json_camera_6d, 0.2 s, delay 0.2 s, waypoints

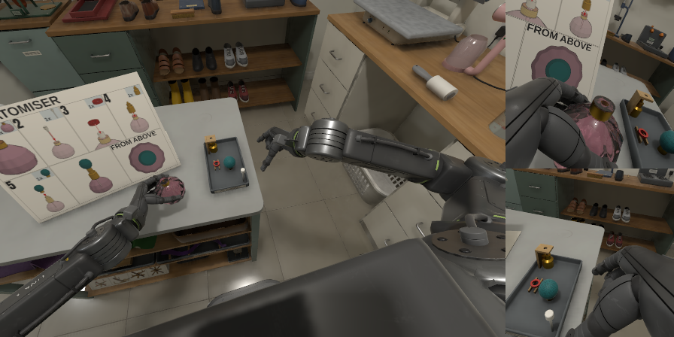R 24 -43 546, -56 52 65, -9 -82 57, 60, tips 13 -11 103, 13 88 104, 5 37 65, -9 33 59, -18 32 52. L -229 52 563, 70 -19 69, 62 64 -45, 67, tips 12 1 105, 17 -76 105, 3 -81 105, -11 -79 102, -23 -76 91. Base. Camera 568, 0 -57 -82
{"right": {"position": [0.024, -0.043, 0.546], "rotation": [-0.826, -0.262, -0.498, -0.086, -0.815, 0.572], "gripper": 0.060, "thumb": [0.013, -0.011, 0.103], "index": [0.013, 0.088, 0.104], "middle": [0.005, 0.037, 0.065], "ring": [-0.009, 0.033, 0.059], "little": [-0.018, 0.032, 0.052]}, "left": {"position": [-0.229, 0.052, 0.563], "rotation": [0.360, -0.743, -0.565, 0.621, 0.642, -0.449], "gripper": 0.067, "thumb": [0.012, 0.001, 0.105], "index": [0.017, -0.076, 0.105], "middle": [0.003, -0.081, 0.105], "ring": [-0.011, -0.079, 0.102], "little": [-0.023, -0.076, 0.091]}, "base": [0.000, 0.000, 0.000]}

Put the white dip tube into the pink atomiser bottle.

{"right": {"position": [0.004, -0.023, 0.575], "rotation": [-0.826, -0.262, -0.498, -0.089, -0.813, 0.575], "gripper": 0.040, "thumb": [0.013, 0.004, 0.104], "index": [0.013, 0.075, 0.106], "middle": [0.005, 0.036, 0.062], "ring": [-0.009, 0.033, 0.055], "little": [-0.018, 0.033, 0.050]}, "left": {"position": [-0.223, 0.063, 0.585], "rotation": [0.361, -0.743, -0.564, 0.621, 0.643, -0.449], "gripper": 0.052, "thumb": [0.013, -0.022, 0.105], "index": [0.017, -0.063, 0.106], "middle": [0.003, -0.073, 0.105], "ring": [-0.011, -0.074, 0.102], "little": [-0.024, -0.076, 0.092]}, "base": [0.000, 0.000, 0.000]}
